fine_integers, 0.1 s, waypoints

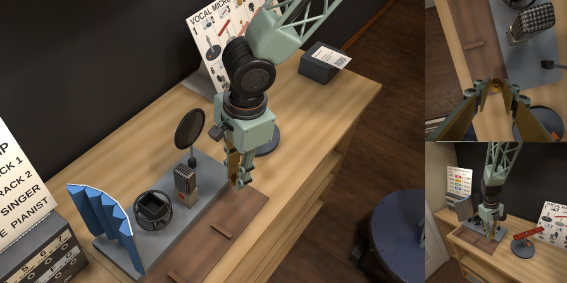R 746 406 914, 1 1 -100, 72 -69 0, 31. Base. Camera 639 995 1711, 19 -64 -75, -96 -29 0
74619,40603,91382,-28879,-12307,-138,3062,0,0,0

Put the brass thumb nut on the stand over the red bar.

76507,36345,93949,-25544,-18311,-66,0,8,2,0
